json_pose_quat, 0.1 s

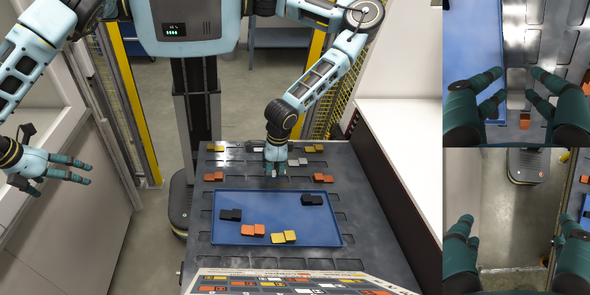R 490 -325 235, -27 22 -94, -2 97 23, 112, tips 19 -66 131, 19 66 131, -19 66 131, -19 -66 131. L 389 232 91, 1 1 -100, -100 10 -1, 36, tips 19 27 131, 19 -26 131, -19 -20 130, -19 20 131. Base. Camera 910 37 721, -71 5 -70, 8 100 -1
{"right": {"position": [0.490, -0.325, 0.235], "rotation": [0.136, 0.024, -0.984, -0.113], "gripper": 0.112, "thumb": [0.019, -0.066, 0.131], "index": [0.019, 0.066, 0.131], "middle": [-0.019, 0.066, 0.131], "ring": [-0.019, -0.066, 0.131]}, "left": {"position": [0.389, 0.232, 0.091], "rotation": [0.005, -0.672, 0.741, -0.001], "gripper": 0.036, "thumb": [0.019, 0.027, 0.131], "index": [0.019, -0.026, 0.131], "middle": [-0.019, -0.020, 0.130], "ring": [-0.019, 0.020, 0.131]}, "base": [0.000, 0.000, 0.000]}

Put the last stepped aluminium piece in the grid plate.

{"right": {"position": [0.490, -0.324, 0.235], "rotation": [0.136, 0.024, -0.984, -0.112]}, "left": {"position": [0.363, 0.259, 0.066], "rotation": [0.007, -0.669, 0.743, 0.009], "gripper": 0.037, "index": [0.019, -0.026, 0.132], "middle": [-0.019, -0.007, 0.125], "ring": [-0.019, 0.007, 0.126]}}
